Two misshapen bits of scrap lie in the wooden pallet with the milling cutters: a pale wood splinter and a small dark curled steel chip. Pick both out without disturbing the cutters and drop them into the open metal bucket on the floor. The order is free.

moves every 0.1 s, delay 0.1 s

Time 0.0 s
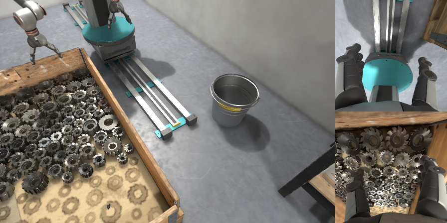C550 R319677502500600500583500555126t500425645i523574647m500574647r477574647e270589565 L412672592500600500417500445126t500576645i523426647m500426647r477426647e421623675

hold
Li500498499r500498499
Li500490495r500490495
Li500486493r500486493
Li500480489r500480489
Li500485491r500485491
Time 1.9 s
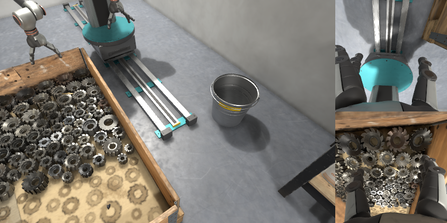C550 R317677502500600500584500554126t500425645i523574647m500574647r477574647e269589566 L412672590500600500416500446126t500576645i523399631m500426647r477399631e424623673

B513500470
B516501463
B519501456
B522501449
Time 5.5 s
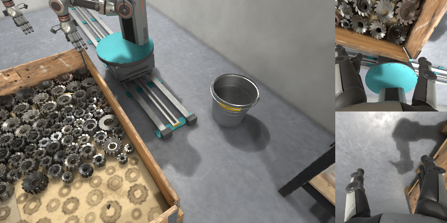C550 R244677590500600500580500440126t500425645i523574647m500574647r477574647e287589657 L354670524498600500432499573126t500576645i523399631m500426647r477399631e439623540

L475479459500523501500e479485444
L475474455500524501500e479480441
L478471452499524500500e480474441
L481467453499523499500e481470443
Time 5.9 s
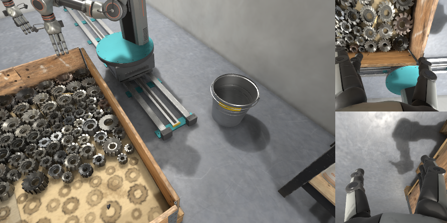C550 R244677590500600500580500440126t500425645i523574647m500574647r477574647e287589657 L342658503498600499466500594126t500576645i523399631m500426647r477399631e427613510

L484464455500521499500e483467448
L487465458500518499500e486466454
L490467464500515499500e489467461
L493471471500512499500e492472470
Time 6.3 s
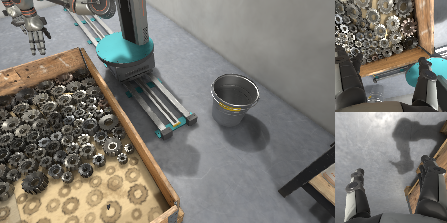C550 R244677590500600500580500440126t500425645i523574647m500574647r477574647e287589658 L336643485499600499494501600126t500576645i523399631m500426647r477399631e420598489

L496477478500509499500e495478479
L498486487500505500500e497486487
L499494495500502500500
hold
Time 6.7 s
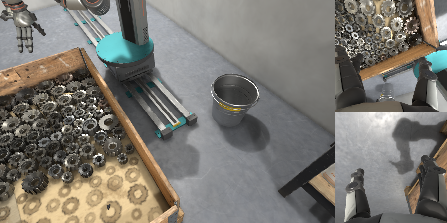C550 R244677590500600500580500440126t500425645i523574647m500574647r477574647e287589658 L335636479500600499503501600126t500576645i523399631m500426647r477399631e419592483

L500500500
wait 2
R500502500 L500502500
R500507500e500507500 L500507500e500507500
R500513500e500513501 L500513500e500514500
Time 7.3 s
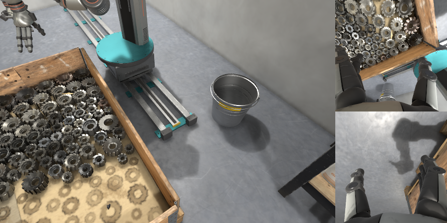C550 R244678590500600500580500440126t500425645i523574647m500574647r477574647e288590657 L334637478500600499503501600126t500576645i523399631m500426647r477399631e419593483

R500518500e500518501 L500518500e500519500
R500522500e500521500 L500522500e500521500
R500526500e501524498 L500527500e501523501
R500524500e501523499 L500524500e501522501
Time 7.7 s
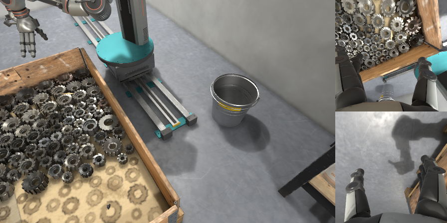C550 R244687590500600500580500440126t500425645i523574647m500574647r477574647e288599657 L335646479500600499503501600126t500576645i523399631m500426647r477399631e419602483

R500522500e501521500 L500522500e500521501
R500519500e500520500 L500519500e500520500
R500519500e500520500 L500519500e500520500
R500520500e500520500 L500520500e500520500
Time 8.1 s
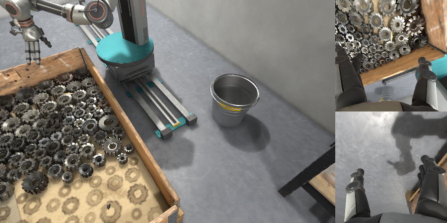C550 R244697590500600500580500440126t500425645i523574647m500574647r477574647e288609657 L335655479500600499503501600126t500576645i523399631m500426647r477399631e419611483

R500519500e499519501 L500519500e500520500
R500521500e500520500 L500520500e500520500
R500520500e500520500 L499519500e500519499
R500520500e500520500 L500520500e500520500
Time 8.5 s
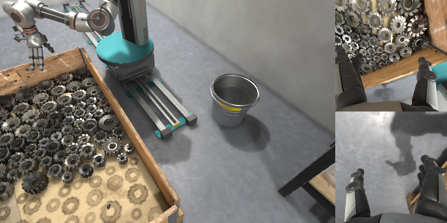C550 R244706590500600500580500440126t500425645i523574647m500574647r477574647e288618657 L335664479500600499503501600126t500576645i523399630m500426647r477399630e419620483

R500519500e500519501 L500519500e500520500
R500520500e500520500 L500520500e500520500
R500520500e500520500 L500520500e500520500
R500519500e500520500 L500520500e500520500
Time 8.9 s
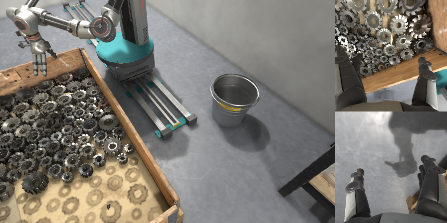C550 R244715590500600500580500440126t500425645i523574647m500574647r477574647e288626657 L334673478500600499503501600126t500576645i523399630m500426647r477399630e419629483

R500516500e499518502 L500517500e500519499
R500512500e498515503 L500512500e500516498
R500506500e499508502 Le500509499
L500501500
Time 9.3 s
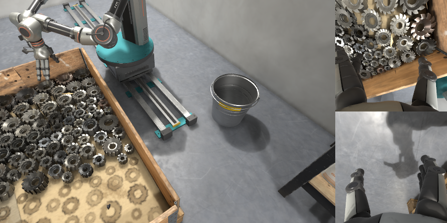C550 R244721590500600500580500440126t500425645i523574647m500574647r477574647e287633658 L334680479500600499503501600126t500576645i523399630m500426647r477399630e419636483

hold
hold
hold
L500505500t500499500i500499499m500501500r500499499
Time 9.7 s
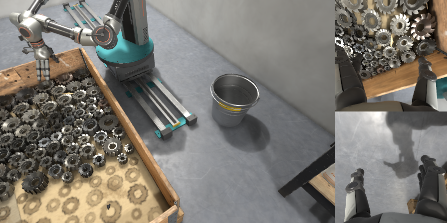C550 R244721590500600500580500440126t500425645i523574647m500574647r477574647e287632658 L334680479500600499503501600126t500576645i523399630m500426647r477399630e419636483

L500509500t500493500m500507500
L500513500t500488500m500512500
L500516500t500489500m500511500
L500518500t500491499m500511499
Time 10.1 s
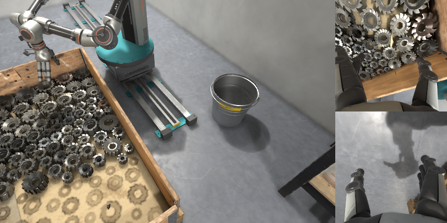C550 R244721590500600500580500440126t500425645i523574647m500574647r477574647e287632658 L334683479500600499503501600119t500569646i523399631m500433647r477399631e419636484

L500518500t500493500m500511500
L500518500t500494500m500511500
L500519500t500494500m500512500
L500518500t500493500m500512497
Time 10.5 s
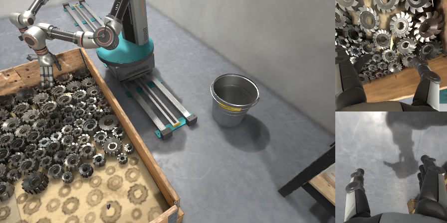C550 R244721590500600500580500440126t500425645i523574647m500574647r477574647e287633658 L334691478500600499503501600095t500560646i523399631m500447647r477399631e419638486

L500518500t500492499m500512492
L500518500t500492499m500513486
L500518501t500491499m500512487
L500518500t500491496m500510491
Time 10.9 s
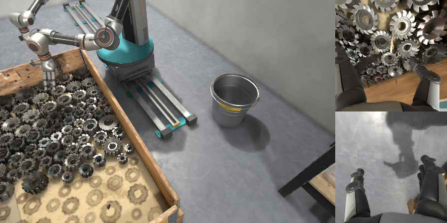C550 R244721590500600500580500440126t500425645i523574647m500574647r477574647e287633658 L334699478500600499503501600071t500552645i523399631m500463639r477399631e419640488

L500518500t500490493m500510497
L500518500t500490490m500510499e500501502
L501518500t500489487m500512500
L500517499t500489490m500505500
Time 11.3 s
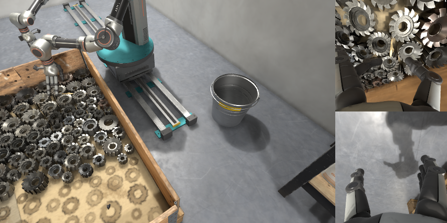C550 R244721590500600500580500440126t500425645i523574647m500574647r477574647e287632658 L334707479500600500503500600046t500540639i523399631m500476631r477399631e419642490

L500518500t500491494m500505500
L500518500t500493498m500503500
L500518500t500494500m500503500
L500518500t500492501
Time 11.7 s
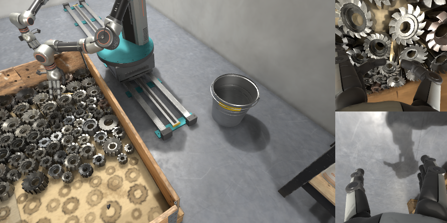C550 R244721590500600500580500440126t500425645i523574647m500574647r477574647e287632658 L334716478500600499503501600026t500528629i523399631m500484631r477399631e417643493

L500517500t500494500
L500514500t500495500
L500511500t500495500
L500507500t500495500
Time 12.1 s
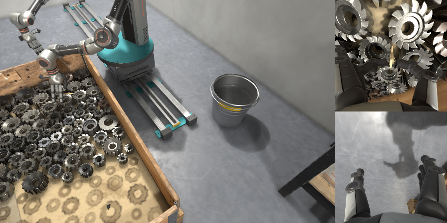C550 R244721590500600500580500440126t500425645i523574647m500574647r477574647e287632658 L334722478500600500503500600019t500522629i523399631m500485631r477399631e416644495

L500504500t500499499m500503499
Lt500497497i500501500m500507496r500500499
Lt500500499i500498498m500501499r500498498
Lt500498500i500496497m500498501r500496497
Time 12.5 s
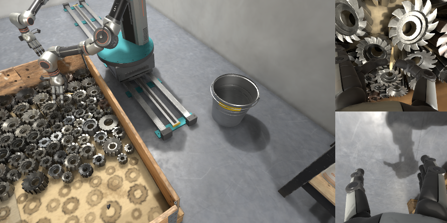C550 R244721590500600500580500440126t500425645i523574647m500574647r477574647e287632658 L334725478500600499503501600012t500518628i523401633m500489629r477401632e415644496

Lt500499501i500497498r500497498
Li500497497r500497497
Ri500505498r500505498
Ri500514493r500514493 Li500498498r500498498
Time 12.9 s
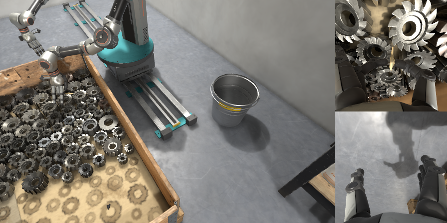C550 R244721590500600500580500440126t500425645i523574647m500574647r477574647e287632658 L334725478500600499503501600014t500517629i523399631m500486630r477399631e415644496

Ri500523487r500523487 Li500496497
hold
Ri500513491r500513491 Li500498498
Ri500509493r500509493
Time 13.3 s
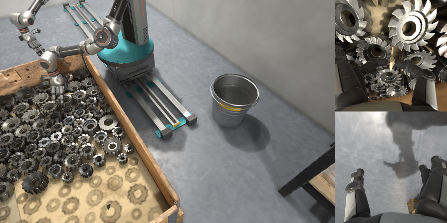C550 R244721590500600500580500440126t500425645i523593636m500574647r477593636e287632658 L334725478500600499503501600014t500517629i523398630m500486630r477399631e415644496

hold
hold
Ri500501499r500501499 L500501500
L500502501
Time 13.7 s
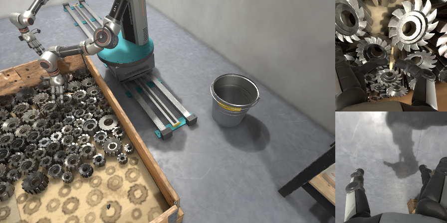C550 R244721590500600500580500440126t500424645i523602629m500574647r477602629e287632658 L334725478500600499503501600014t500517629i523397629m500486630r477399631e415644496

L500504502
L499505501
L499505501
L500504501
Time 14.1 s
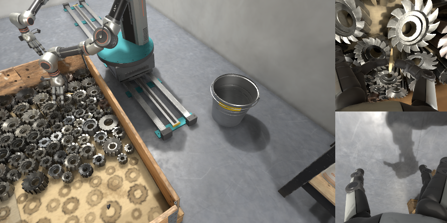C550 R244721590500600500580500440126t500424645i523602629m500574647r477602629e287632658 L334727479500600499503501600014t500517629i523397629m500486631r477399631e414644497

L501504500
L500504499
L500504500
L500504500
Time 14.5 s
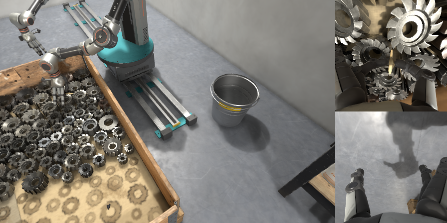C550 R244721590500600500580500440126t500424645i523602629m500574647r477602629e287633658 L334728479500600499503501600014t500517629i523397629m500486631r477399631e414644498

L500504500
L500503500
L500503500
L500504500
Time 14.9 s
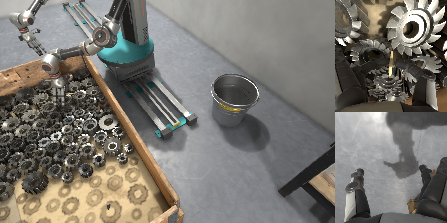C550 R244721590500600500580500440126t500424645i523602629m500574647r477602629e287632658 L334730479500600499503501600013t500517629i523397629m500486630r477399631e413644498

L500505501m500499501
L500500500m500498502
L500500501
Lm500498502
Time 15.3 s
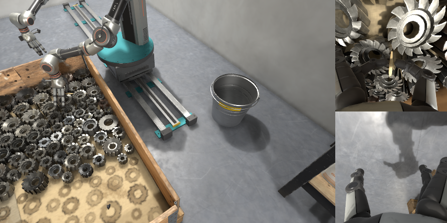C550 R244721590500600500580500440126t500424645i523602629m500574647r477602629e287633658 L334730479500600499503501600013t500517629i523397629m500486630r477399631e413644498

hold
hold
hold
Lm500499502
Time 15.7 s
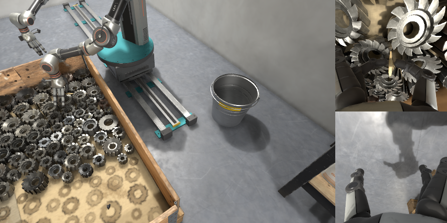C550 R244721590500600500580500440126t500424645i523602629m500574647r477602629e287633658 L334729479500600499503501600014t500517629i523397629m500485630r477399630e413644498

hold
hold
Lm500499502
hold
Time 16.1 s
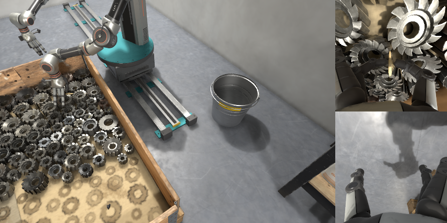C550 R244721590500600500580500440126t500424645i523602629m500574647r477602629e287632658 L334729479500600499503501600015t500517629i523397629m500484630r477399630e413644498

hold
Lm500500502
hold
Lr500499499
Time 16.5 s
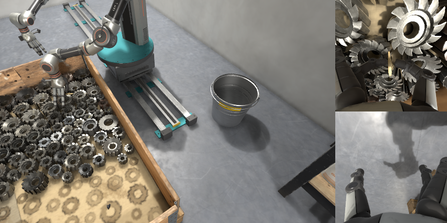C550 R244721590500600500580500440126t500424645i523602629m500574647r477602629e287633658 L334729479500600499503501600015t500517629i523397629m500484631r477399630e413644498

L500502501500500500500t500495500m500505500
hold
Lm500505500r500498498
Lt500496500m500505500
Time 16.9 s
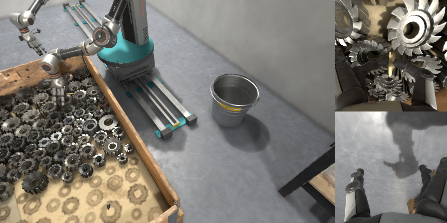C550 R244721590500600500580500440126t500424645i523602629m500574647r477602629e287633658 L334729479500600499503501600006t500513629i523397629m500489630r477400631e413644498

Lt500497500m500504501
Lt500496500m500504501
Lt500496500m500504501
Lt500496500
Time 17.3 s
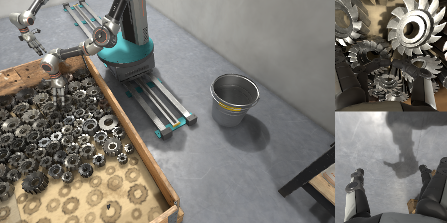C550 R244721590500600500580500440126t500424645i523602629m500574647r477602629e287633658 L334729479500600499503501600000t500509629i523397629m500494630r477400631e413644498

Lt500500499m500501500
Lt500497498i500504504m500504498r500500499
Li500506505m500505497r500503503
Lt500498499i500506505m500503499r500504503
L500501501i500505504
